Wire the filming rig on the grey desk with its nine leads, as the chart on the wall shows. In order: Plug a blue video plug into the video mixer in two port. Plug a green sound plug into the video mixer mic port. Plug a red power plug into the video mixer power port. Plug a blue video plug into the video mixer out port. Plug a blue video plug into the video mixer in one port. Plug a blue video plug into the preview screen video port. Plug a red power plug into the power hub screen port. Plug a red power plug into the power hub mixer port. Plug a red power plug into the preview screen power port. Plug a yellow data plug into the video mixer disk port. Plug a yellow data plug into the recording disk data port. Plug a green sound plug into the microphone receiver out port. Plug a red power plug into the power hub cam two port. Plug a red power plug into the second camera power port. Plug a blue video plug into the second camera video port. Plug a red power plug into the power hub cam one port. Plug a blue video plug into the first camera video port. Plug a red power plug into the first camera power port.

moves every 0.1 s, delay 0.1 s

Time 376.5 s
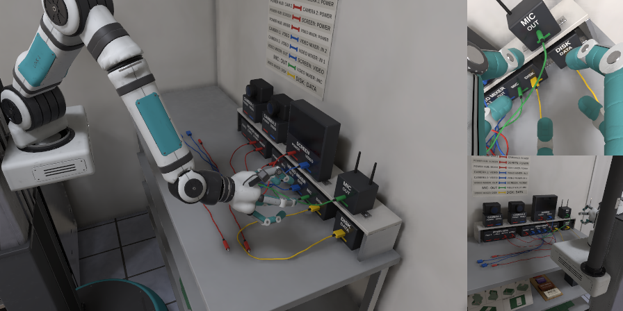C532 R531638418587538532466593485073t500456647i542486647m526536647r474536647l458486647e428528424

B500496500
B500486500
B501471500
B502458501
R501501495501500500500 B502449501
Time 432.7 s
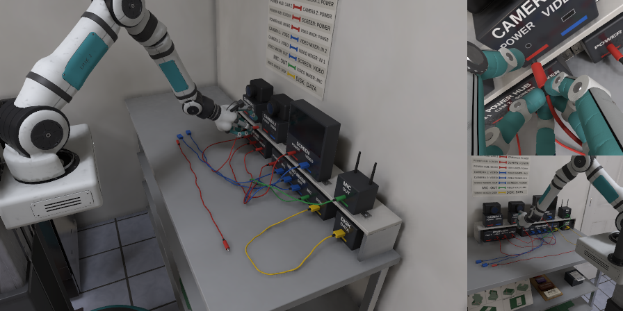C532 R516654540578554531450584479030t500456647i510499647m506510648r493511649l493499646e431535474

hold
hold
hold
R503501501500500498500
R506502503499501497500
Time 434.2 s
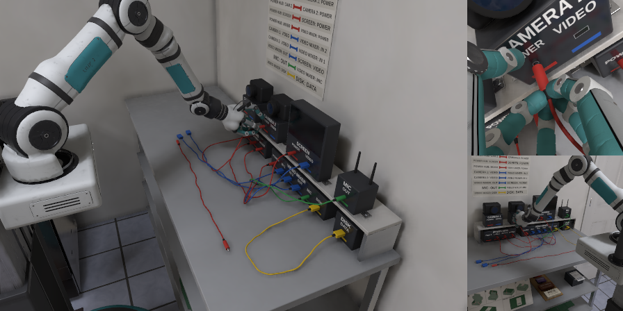C532 R522654543580552530452585479033t500456647i510502646m506513649r493513649l493502645e434540476

R511496503l508492497
R511496503i487499493
R506498501i487500493l509494497
R500499498
R497500497
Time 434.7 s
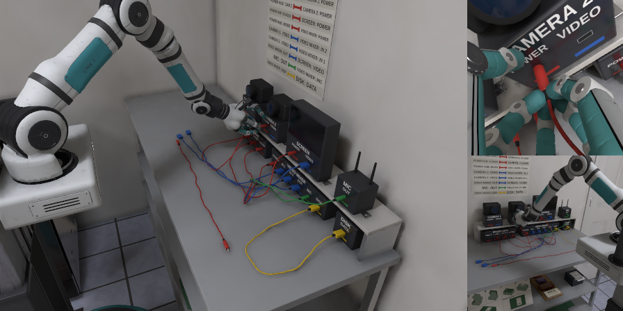C532 R523654544580552530452585478032t500456647i510502646m506513649r492512649l492500645e435540476

R496500497
R497499497
R498498498
Ri487504492l509498496
Ri487503492l509497496
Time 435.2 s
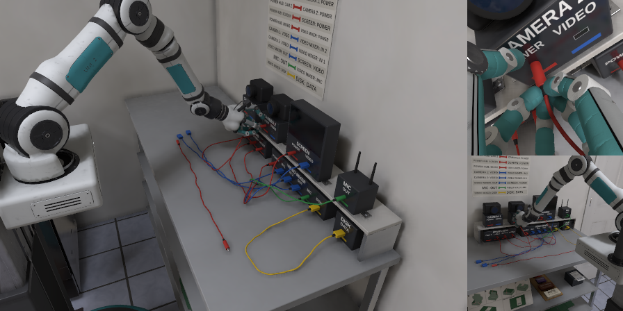C532 R522654543580552530452585479030t500456647i510498646m506510648r492510648l492496647e434540476

Ri487502492l509496496
hold
R498498499l508496496
hold
hold
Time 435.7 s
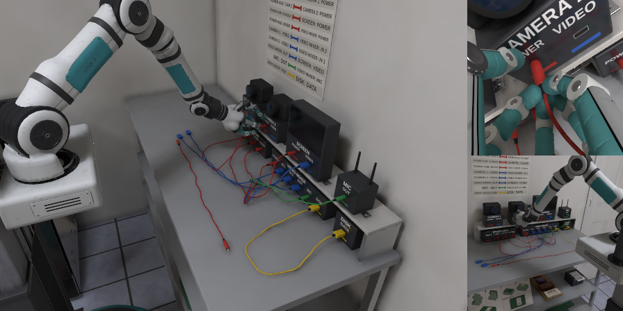C532 R522654543580552530452585479028t500456647i510496647m506509648r493509648l492494647e434540476

Rt500513500i504499498m505507499r495508499l491498499
Rt500518500i520495499m509512499r492513499l479498499
R499498498i522494499l477498498
Ri515496501l488499500
Ri503499501r498503500l498500501
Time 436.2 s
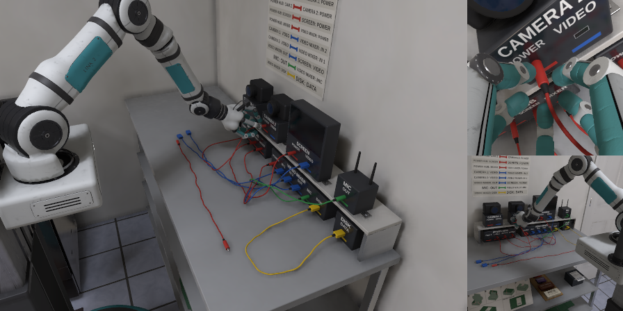C532 R522654543580552530452585479034t500473647i526492645m514519647r486519647l473492645e434539476

Ri497501502l503500502
Ri497501501
Rl502500500
Ri499500500
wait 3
R498496498t500497500i502499500m502503500r498503500l497499500
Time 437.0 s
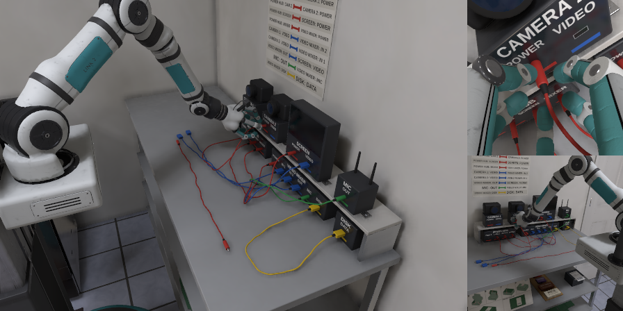C532 R522654543580552530452585479036t500474647i525492647m515521647r485521647l475492647e434539476

R495492497t500493500i506498500m504506500r496505500l494498500
R490484495t500490500i509497500m506508500r494508500l491497500
R486477493t500489500i511497500m507509500r493509500l490497500
R479471491t500489500i511496500m507509500r493509500l489497500
R473470489502502501500t500492500i509497500m505507500r495507500l491497500
